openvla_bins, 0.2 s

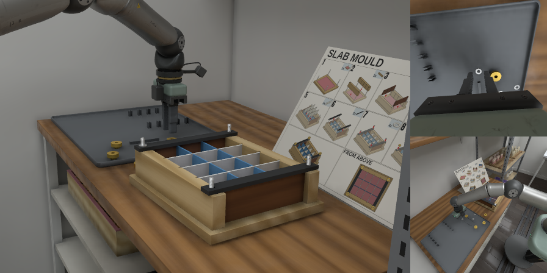R -93 -26 1344, -2 96 28, 48 26 -84, 25. Base. Camera 400, 2 -96 -29

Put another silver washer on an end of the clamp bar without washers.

128 135 130 128 128 128 59 128 128 128
